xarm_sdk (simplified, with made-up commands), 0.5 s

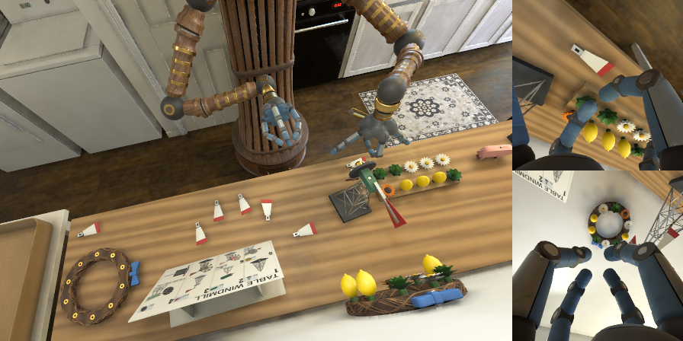R 618 -51 1040, 100 6 -1, -5 97 26, 32, tips 0 -26 178, 27 0 179, 0 26 179, -27 0 179. L 671 283 907, 16 2 -99, -98 12 -16, 12, tips 0 16 162, 146 0 158, 0 -16 163, -144 0 160. Base. Camera 1099 -201 1754, -47 2 -88, 20 98 -9
right.set_servo_cartesian([618.0, -51.1, 1039.5, 92.7, 75.1, 95.9])
right.set_gripper_position(141)
right.move_thumb(0.0, -25.7, 178.4)
right.move_index(26.6, -0.1, 178.7)
right.move_middle(0.3, 26.3, 179.2)
right.move_ring(-26.6, 0.2, 179.0)
left.set_servo_cartesian([670.7, 282.8, 906.6, -170.9, 2.0, -96.6])
left.set_gripper_position(53)
left.move_thumb(0.0, 16.0, 162.4)
left.move_index(145.7, 0.0, 157.7)
left.move_middle(-0.2, -15.9, 162.6)
left.move_ring(-143.8, 0.1, 159.6)
base.move(0.0, 0.0, 0.0)

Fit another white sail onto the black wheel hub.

right.set_servo_cartesian([618.2, -51.6, 1039.2, 92.6, 75.1, 95.8])
right.set_gripper_position(140)
right.move_thumb(0.0, -26.4, 179.0)
right.move_index(26.3, -0.3, 179.5)
right.move_middle(0.2, 26.2, 179.3)
right.move_ring(-26.5, 0.2, 179.0)
left.set_servo_cartesian([674.6, 228.0, 866.5, -179.8, -2.4, -89.6])
left.set_gripper_position(54)
left.move_thumb(0.0, 15.3, 162.4)
left.move_index(145.9, 0.0, 157.5)
left.move_middle(-0.2, -16.1, 162.8)
left.move_ring(-146.2, 0.1, 157.3)
base.move(0.0, 0.1, 0.0)
